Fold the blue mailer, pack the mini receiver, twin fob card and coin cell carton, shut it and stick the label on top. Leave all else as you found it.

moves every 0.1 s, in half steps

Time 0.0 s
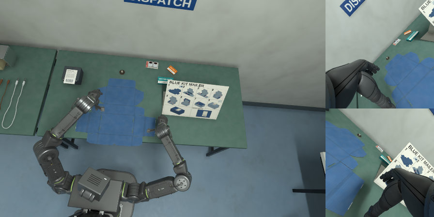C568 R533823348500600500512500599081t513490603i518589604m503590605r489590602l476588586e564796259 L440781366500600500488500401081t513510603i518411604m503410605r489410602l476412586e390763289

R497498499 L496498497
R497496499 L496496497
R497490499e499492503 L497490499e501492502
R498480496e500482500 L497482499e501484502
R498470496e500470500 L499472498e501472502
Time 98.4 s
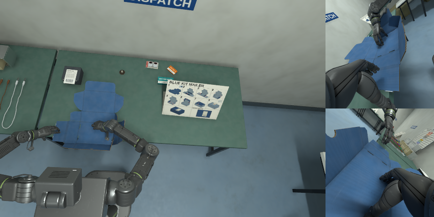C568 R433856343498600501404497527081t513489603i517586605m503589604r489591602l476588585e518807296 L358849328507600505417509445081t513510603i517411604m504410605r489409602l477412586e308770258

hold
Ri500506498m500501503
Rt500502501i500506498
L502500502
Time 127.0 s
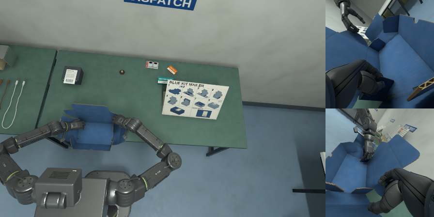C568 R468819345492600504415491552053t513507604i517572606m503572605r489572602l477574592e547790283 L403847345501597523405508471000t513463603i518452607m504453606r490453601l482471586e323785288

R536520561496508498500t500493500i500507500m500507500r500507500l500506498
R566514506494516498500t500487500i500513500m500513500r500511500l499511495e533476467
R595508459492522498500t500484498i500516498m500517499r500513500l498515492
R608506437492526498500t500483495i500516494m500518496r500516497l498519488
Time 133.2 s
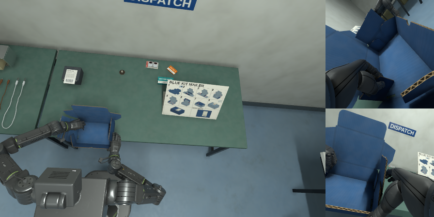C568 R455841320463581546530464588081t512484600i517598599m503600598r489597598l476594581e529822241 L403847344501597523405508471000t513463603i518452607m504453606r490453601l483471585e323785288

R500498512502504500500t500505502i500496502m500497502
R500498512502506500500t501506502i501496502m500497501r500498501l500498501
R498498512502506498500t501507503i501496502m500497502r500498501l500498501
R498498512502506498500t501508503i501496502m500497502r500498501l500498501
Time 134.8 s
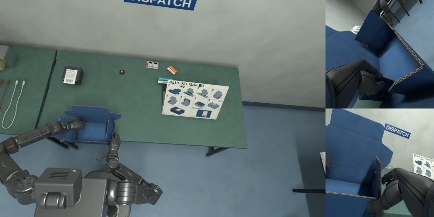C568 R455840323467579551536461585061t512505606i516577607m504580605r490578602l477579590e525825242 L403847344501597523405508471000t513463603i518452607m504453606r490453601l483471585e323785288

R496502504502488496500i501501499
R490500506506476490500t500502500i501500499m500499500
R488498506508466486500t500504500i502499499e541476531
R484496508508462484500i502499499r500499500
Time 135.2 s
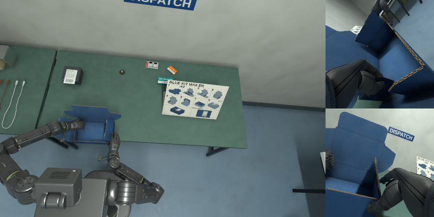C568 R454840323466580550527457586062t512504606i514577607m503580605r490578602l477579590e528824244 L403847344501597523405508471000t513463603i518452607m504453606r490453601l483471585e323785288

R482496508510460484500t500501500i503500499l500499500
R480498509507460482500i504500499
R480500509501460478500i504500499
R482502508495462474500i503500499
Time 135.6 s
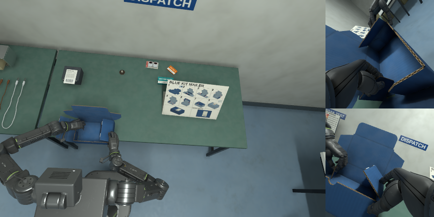C568 R452839324464581546504452588063t511503605i515577607m503580605r490577602l477578590e534819249 L403847344501597523405508471000t513463603i518452607m504453606r490453601l483471585e323785288

R482504508491464472500i502500499
R484506508489466470500i502500498
R484510508487472468500
R486512508485478468500
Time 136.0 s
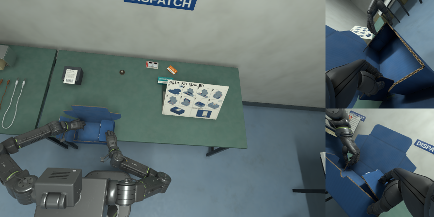C568 R449839324470588536481457588064t512502605i517578606m503580605r490577602l477578590e537816259 L403847344501597523405508471000t513463603i518452607m504453606r490453601l483471585e323785288

R488516508483484468500t501504500i501498500m500499500r500498500l500499501
R488518506481486469500t500505500m500498500r500497500l500498501e482494559
R490520506483486472500i500498500
R492520506485486478500t500505500m500497501
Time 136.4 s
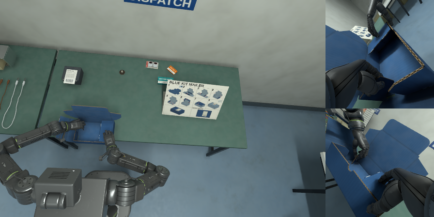C568 R448841324483595527468469589062t513503605i518576606m503579605r489576602l477576591e534815267 L403847344501597523405508471000t513463603i518452607m504453606r490453601l483471585e323785288

R492522506490484484500t500503500m500499500r500499501l500501500
R494522506490484486500t500499500i500503500m500501500r500502501l500503499
R494522508492484486500t499496500i500505500m500502500r500504500l500505498
R496522508492484488500i500504500r500503500
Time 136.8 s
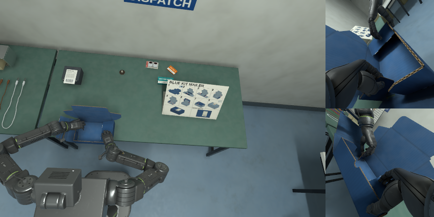C568 R447844324490597521458477588065t513501605i518578606m503579605r490579602l477578591e533814272 L403847344501597523405508471000t513463603i518452607m504453606r490453601l483471585e323785288

R502518506490482490500t499493499i500505499m500504500r500505500l500505498
R510512504490480494500i500503500
R518508502488478496500t500493499i500506500m500507500r500506500l499505497
R520506503490478496500t500498500i500502500m500504500r499502501l500502499
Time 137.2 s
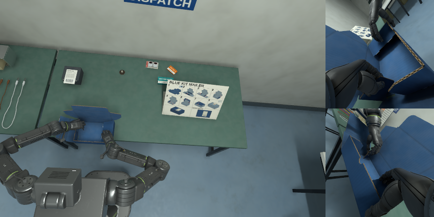C568 R447845324492598516448482583077t513494604i518584605m503584605r490586602l477583588e535811275 L403847344501597523405508471000t513463603i518452607m504453606r490453601l483471585e323785288

R522504503490478496500t500495499i500505499m500508500r499504501l500505497
R522504503490480498500t500500501i500501500m500503500l500503499
R520504507492478498500m500501500r498500500
R516502514494476498500t500503501i500496501m500498500l499498501
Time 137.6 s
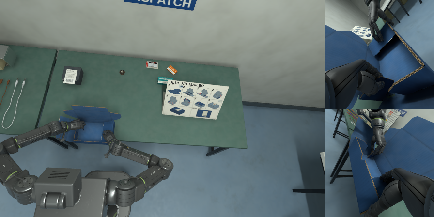C568 R450845324492599511439486578081t513491604i518587605m504590605r491591602l477585587e540806276 L403847344501597523405508471000t513463603i518452607m504453606r490453601l483471585e323785288

R512502518494472498500t500501500i500496500m500495500r499494501
R511502520494468496500i500496500r500492501l499500500
R511502520494466496500i500497500m500494501r500490501l500499501
R511502520496464496500i500496500m500494501r500493501l500497502
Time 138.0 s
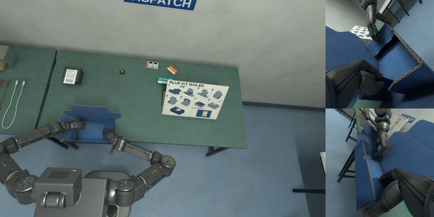C568 R452845326492599507425489565079t513492604i518582605m504586605r490587601l476584588e542800280 L403847344501597523405508471000t513463603i518452607m504453606r490453601l483471585e323785288

R511502520496462496500i500497500m500494500r500493501
R511502522496460496500i500496500m499500500r500497501
R509502522496464496500t500506501i500501500m499500500r500499500l500497501
R507502522496468498500t500512502i500498500m500499500r499499500
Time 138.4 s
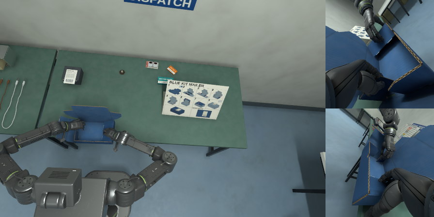C568 R453845329493600504413492548076t513493604i518578606m503584605r490583602l477579590e543794285 L403847344501597523405508471000t513463603i518452607m504453606r490453601l483471585e323785288

R503502522498470498500m500498500
R503502524498468498500t500508501i500497500m500497500l500501500e491476532
R503504522498466496500t500505500i500497500m500497500r500498500l500501500e487478532
R501504524498464496500t500504500i500497500m500497500e485482532
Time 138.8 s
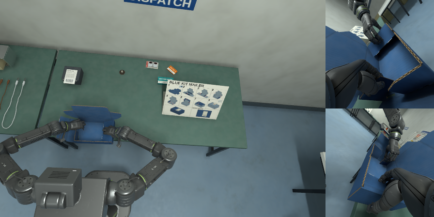C568 R453845332493600502405493531062t513504605i518577605m504582605r489582602l477576591e542791289 L403847344501597523405508471000t513463603i518452607m504453606r490453601l483471585e323785288

R501504522498462496500i500496500m500497500l500499500e481486531
R501502522500462498500t500503499i499496500m500497500r500498500l500498500
R500502516500472498500i499496500m500497500l500498500
Rt500503499i499495500m500497500l499498500
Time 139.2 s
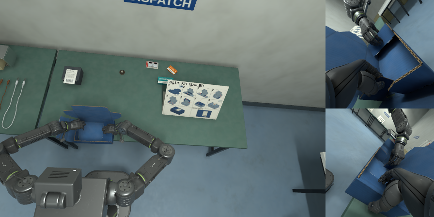C568 R453845335494600501401494511056t513508605i518575605m504578605r490580602l477574591e539789294 L403847344501597523405508471000t513463603i518452607m504453606r490453601l483471585e323785288

Rt500504500i499493500m500495500r500498500l499496500
Rt500505500i499492500m500495500l500496500
Ri500492500m500495500l500496500
Rt500504500i500492500m500495500r500498500l500497500
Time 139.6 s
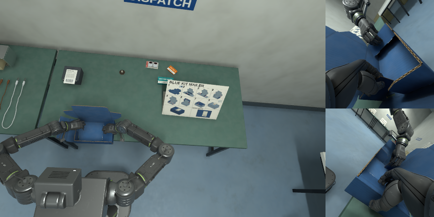C568 R453845335495600500401495509049t513512605i518572605m504575605r490578602l477570591e538789294 L403847344501597523405508471000t513463603i518452607m504453606r490453601l483471585e323785288

Rt500503500i500492500m500495500l500497500
Rt499495500i500498500m499495500r500493500l500502500
Rm499495500
Rr500495500
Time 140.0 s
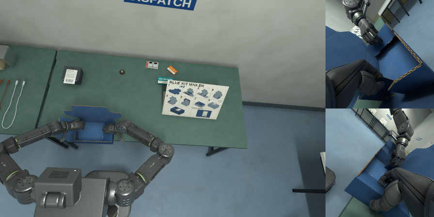C568 R453845335495600500401495509046t513513605i518570605m504572605r490574602l477569592e538789294 L403847344501597523405508471000t513463603i518452607m504453606r490453601l483471585e323785288

R504504506500498498500t500504500m500499500r500497500l500494500
R506506510t500509500m501500500r500493500l500494500
R508508514500496496500t500503500i500498500m500499500r500495500l500498500
R508510514500496496500t500504499i499495500m500497500
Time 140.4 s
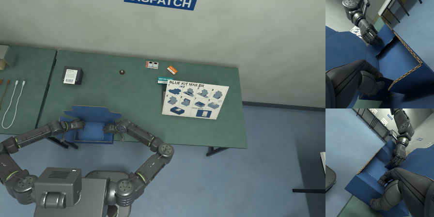C568 R453845336495600501400495508044t513515605i518570605m504572605r490568602l477565592e538789295 L403847344501597523405508471000t513463603i518452607m504453606r490453601l483471585e323785288

R508512516500496496500r500499500
R508512516500496494500t501505499i500494500m500496500l500498500
R508512516500494494500i500494500m500496500l500497500
R508512516t500504500i500494500m500496500l500497500
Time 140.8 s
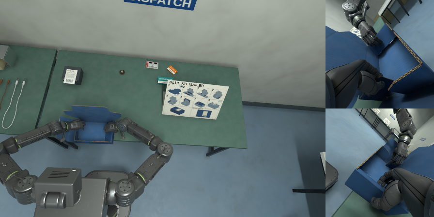C568 R454846338498600501400498504037t513519604i518567605m504569605r490567602l477565592e536789296 L403847344501597523405508471000t513463603i518452607m504453606r490453601l483471585e323785288

R508510514498496496500t500503500i499494500m500496500l500497500
Rt500503499i499494499m500496499r500499500l500497500
Rt500503499i499493499m500496499l500497500
hold
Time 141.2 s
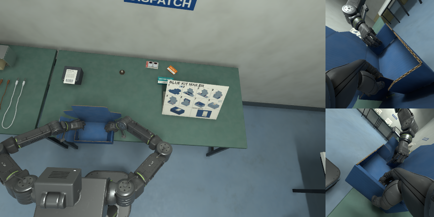C568 R455847339500600500400500502030t513523603i518564605m504565605r490567602l477562592e535789297 L403847345501597523405508471000t513463603i518452607m504453606r490453601l483471585e323785288

Rt500501500
Rl500499500
Rt500501500m500498500
Ri500495499m500497500r500499500l500499500
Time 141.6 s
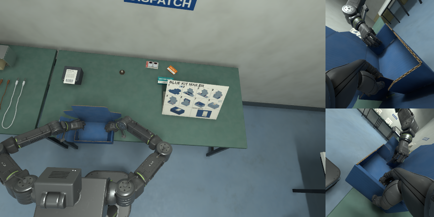C568 R455848339500600500400500502028t513524603i518563605m504564605r490566602l477560592e535789297 L403847345501597523405508471000t513463603i518452607m504453606r490453601l483471585e323785288

hold
Ri500494500l500499500
Rt500501501i500495500
Rl500499500
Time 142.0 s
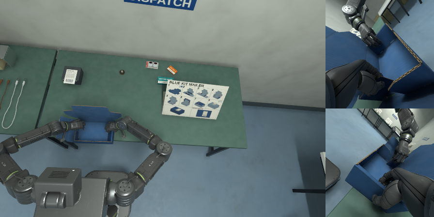C568 R455848339500600500400500502026t513525603i518562606m504563605r490566602l477559592e535789297 L403847345501597523405508471000t513463603i518452607m504453606r490453601l483471585e323785288

Rt500502500i500494499m500497500l500498500
Rt500503500m500496500l500498500
Rt500502499i500494499
Rt500503499i499494499l500498500
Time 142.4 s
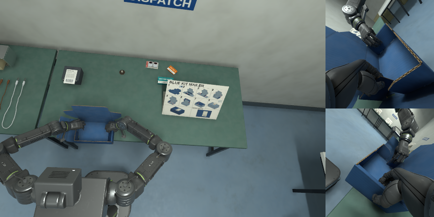C568 R455848339500600500400500502023t513526604i518561605m504562606r490566602l477558592e535789297 L403847345501597523405508471000t513463603i518452607m504453606r490453601l483471585e323785288

Rt500504499i499493499m500496499r500499500
Rt500505499
Rt500506499i500493499
Rt500508498i500492499m500496499r500499500l500499500
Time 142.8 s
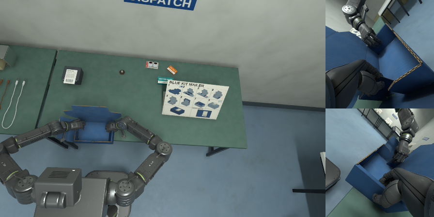C568 R455848339500600500400500503019t513527603i517558605m504560605r490565602l477556592e535789297 L403847345501597523405508471000t513463603i518452607m504453606r490453601l483471585e323785288

Rt501509497i500492498r500498500
Rt501510497i500491498m500496499l500498500
Rt501512496i500491498m500496499r500498500
Rt501513496i500490498r500498500
Rt501514495m500495499r500498500
Rt501515495i499489497r500498500
Rt501516494i499488497m500494499r500498500l500499500
hold
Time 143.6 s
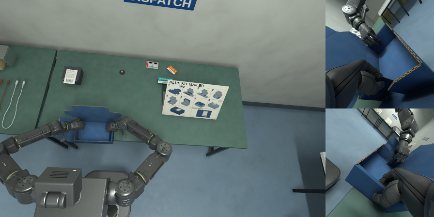C568 R455848339500600500400500503017t513528603i518557606m504558605r490561602l477554592e535789297 L403847345501597523405508471000t513463603i518452607m504453606r490453601l483471585e323785288

R500508502500500502500t502517494r500498500l500498500
R502518502500500508500
R502530502500500512500r500498500l500499500
R504542502500500516500
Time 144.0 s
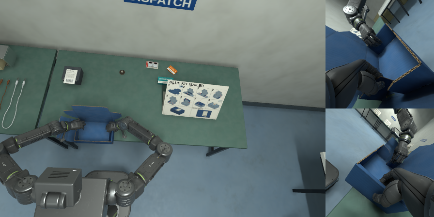C568 R455848339497600500400497502017t513528604i518557606m504557605r490559602l477554592e536790296 L403847345501597523405508471000t513463603i518452607m504453606r490453601l483471585e323785288

R504550502498500514500i500488496m500494498r500498500l500499500
R504552502498500510500
R504550502
R506548502
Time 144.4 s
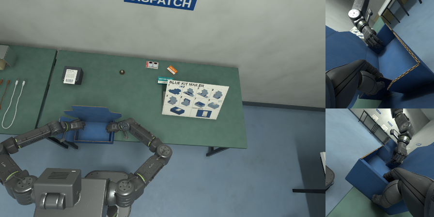C568 R455852340489599501401489502020t513525604i518557605m504558605r490558602l477555592e536793294 L402847344501597523405508471000t513463603i518452607m504453606r490453601l482470586e323785288

R506546502
hold
R508538502
hold
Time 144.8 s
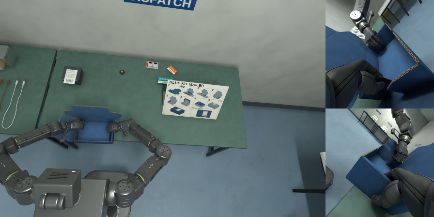C568 R455853340488599502401488502022t513524604i518558605m504559605r490559602l477556592e535794294 L402847344501597523405508471000t512463603i518452607m504453606r490452601l482470586e323785288

hold
R508528502t502517495i499489498m500494499l500498500
R506520502t500507499i500496500m500498500r500499500l500499500
R506512502t500499500i500501500m500501500r500501500l500501500
R506504502496502496500m500499500
R504490502498502486500t500499500m500500499
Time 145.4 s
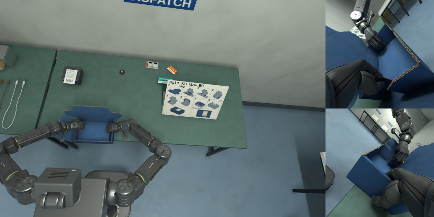C568 R455854340489599501401489502027t512522605i518561606m504561605r490561602l477558592e535794294 L403847345501597523405508471000t513463603i518452607m504453606r490452601l483470586e323785288

R500480502497502476500t500499500i500500499m500500499r500501500l500501500
R498472502499500468500t500498500m500501500e487460538
R498470502499500466500t500499500r500501500
R498478502499500474500
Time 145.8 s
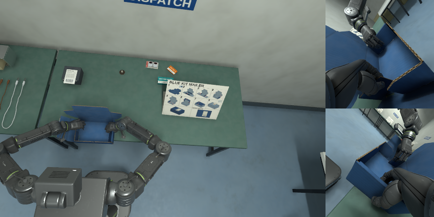C568 R455850339504600500400504502029t512521605i518562605m504563605r490562603l477559592e534789298 L403847345501597523405508471000t513463603i518452607m504453606r490452601l483470586e323785288

Rm500499500
Ri500499501
R502500502500500498500t500503500i499501501m500499500r500496500l500497499
Rt500505500i499501500m500499500r500494500l500495499
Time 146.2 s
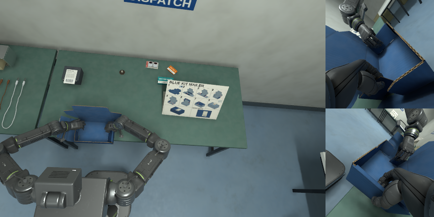C568 R455848340510599500401510502030t512521605i518563606m503563605r490562603l477558592e533787300 L403847345501597523404508471000t513463603i518452607m504453606r490452601l483470586e323785288

Rm500499500r500497500l500495500
Rt500504500r500500499l500495500
Rt501509497i500494499m500497499r500497499l500504500
Rt502520493i500488498m500494498r500496499
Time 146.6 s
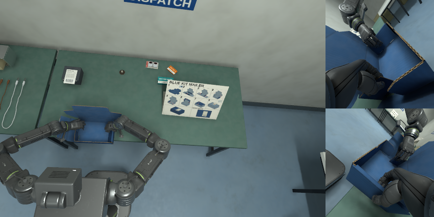C568 R455848340510599500401510502027t512524605i517564605m503563606r490561603l477554592e533787300 L403847345501597523405508471000t513463603i518452607m504453606r490452601l483470586e323785288

Rt503528487i500484496m500491497
Rt503526488i500487497m500493498r500495499
Rt503525489i499488497m500494499l500499500
hold
R496500500500500502500
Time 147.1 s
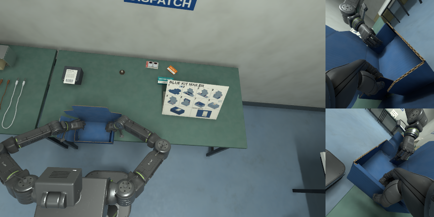C568 R456848340510599500401510502017t513528604i517557604m503558604r490558602l477558592e533787300 L403847345501597523405508471000t513463603i518452607m504453606r490452601l482470586e323785288

R498500502500500510500t503525488l500499500
R500498502501500520500r500497499l500499500
R502498502501500528500
R502498502501500532500
